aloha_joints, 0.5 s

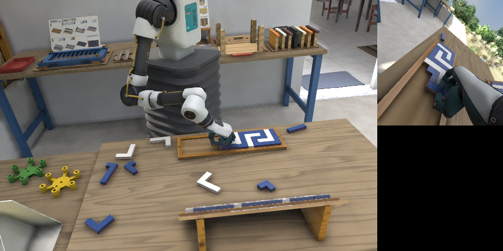R joints -13 22 118 42 -70 -30, 356 -238 840, 0 3 -100, 77 63 2, 8, tips 18 30 107, 19 62 108, 6 45 63, -10 43 56, -22 42 50. Torso joints 423. Base. Camera 863 -1068 1536, -54 66 -52, 80 59 -8
[-0.224, 0.391, 2.058, 0.728, -1.219, -0.520, 0.08, 0.018, 0.030, 0.107, 0.019, 0.062, 0.108, 0.006, 0.045, 0.063, -0.010, 0.043, 0.056, -0.022, 0.042, 0.050, 0.423, 0.000, 0.000, 0.000]

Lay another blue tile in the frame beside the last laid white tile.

[-0.224, 0.391, 2.058, 0.728, -1.219, -0.520, 0.17, 0.017, 0.025, 0.108, 0.018, 0.069, 0.108, 0.006, 0.044, 0.067, -0.010, 0.041, 0.059, -0.022, 0.040, 0.053, 0.423, 0.000, 0.000, 0.000]
